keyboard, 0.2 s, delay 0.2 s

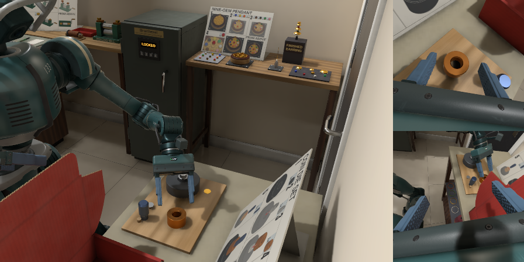R -353 436 602, 58 51 64, 81 -42 -40, 110. L -38 628 716, 11 65 -75, -99 -1 -15, 74. Camera 700, 1 50 87, 100 -3 0

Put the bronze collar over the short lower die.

L> d1 f11 s4
